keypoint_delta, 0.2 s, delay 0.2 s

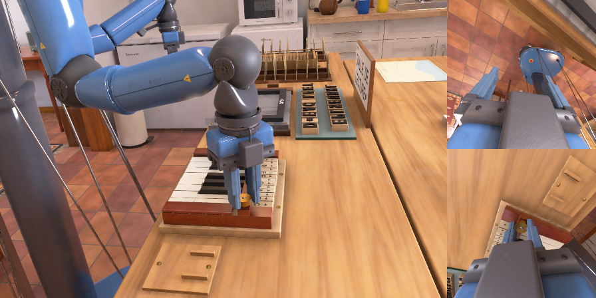R 4 344 533, -1 100 1, -91 0 -41, 25. L -186 284 1236, 0 100 0, 17 0 -99, 94. Base. Camera 1294, -4 43 90, 100 9 0

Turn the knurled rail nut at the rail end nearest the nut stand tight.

R500500500492500479509500520 L500500500 B500500500
